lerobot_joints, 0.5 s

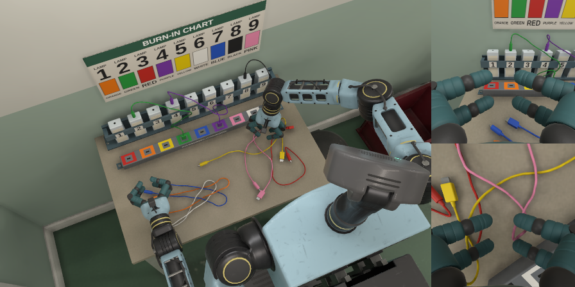R joints 73 22 -103 69 97 -67 -5, 476 -77 837, -20 16 -97, 64 77 0, 22, tips 19 -19 109, 19 19 110, -19 19 109, -19 -19 110. L joints -48 24 17 124 36 5 83, 422 366 975, 100 0 -9, 0 -100 0, 22, tips 19 19 109, 19 -19 109, -19 -19 110, -19 19 109. Torso joints 772. Base. Camera -32 303 2125, 39 -14 -91, -37 -93 -1
{"right_j1.pos": 72.6, "right_j2.pos": 21.5, "right_j3.pos": -102.5, "right_j4.pos": 68.8, "right_j5.pos": 96.8, "right_j6.pos": -67.4, "right_j7.pos": -5.3, "right_grip.pos": 19, "right_thumb_x.pos": 18.6, "right_thumb_y.pos": -18.9, "right_thumb_z.pos": 109.2, "right_index_x.pos": 18.6, "right_index_y.pos": 19.1, "right_index_z.pos": 109.5, "right_middle_x.pos": -18.6, "right_middle_y.pos": 19.3, "right_middle_z.pos": 109.2, "right_ring_x.pos": -18.6, "right_ring_y.pos": -19.4, "right_ring_z.pos": 109.6, "left_j1.pos": -47.7, "left_j2.pos": 24.3, "left_j3.pos": 16.6, "left_j4.pos": 124.0, "left_j5.pos": 36.1, "left_j6.pos": 5.4, "left_j7.pos": 82.8, "left_grip.pos": 20, "left_thumb_x.pos": 18.6, "left_thumb_y.pos": 19.2, "left_thumb_z.pos": 109.3, "left_index_x.pos": 18.6, "left_index_y.pos": -19.2, "left_index_z.pos": 109.3, "left_middle_x.pos": -18.6, "left_middle_y.pos": -19.1, "left_middle_z.pos": 109.5, "left_ring_x.pos": -18.6, "left_ring_y.pos": 18.9, "left_ring_z.pos": 108.9, "t1.pos": 771.9, "forward.pos": 0.0, "left.pos": 0.0, "turn_left.pos": 0.0}

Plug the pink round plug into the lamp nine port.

{"right_j1.pos": 77.9, "right_j2.pos": 27.2, "right_j3.pos": -102.5, "right_j4.pos": 77.9, "right_j5.pos": 98.6, "right_j6.pos": -70.4, "right_j7.pos": -2.3, "right_grip.pos": 20, "right_thumb_x.pos": 18.6, "right_thumb_y.pos": -18.8, "right_thumb_z.pos": 109.4, "right_index_x.pos": 18.6, "right_index_y.pos": 19.2, "right_index_z.pos": 109.4, "right_middle_x.pos": -18.6, "right_middle_y.pos": 19.4, "right_middle_z.pos": 109.2, "right_ring_x.pos": -18.6, "right_ring_y.pos": -19.4, "right_ring_z.pos": 109.5, "left_j1.pos": -47.7, "left_j2.pos": 24.3, "left_j3.pos": 16.6, "left_j4.pos": 123.9, "left_j5.pos": 36.0, "left_j6.pos": 5.4, "left_j7.pos": 82.7, "left_grip.pos": 20, "left_thumb_x.pos": 18.6, "left_thumb_y.pos": 19.0, "left_thumb_z.pos": 109.5, "left_index_x.pos": 18.6, "left_index_y.pos": -19.2, "left_index_z.pos": 109.2, "left_middle_x.pos": -18.6, "left_middle_y.pos": -19.3, "left_middle_z.pos": 109.7, "left_ring_x.pos": -18.6, "left_ring_y.pos": 19.2, "left_ring_z.pos": 108.8, "t1.pos": 772.3, "forward.pos": 0.0, "left.pos": 0.0, "turn_left.pos": 0.0}
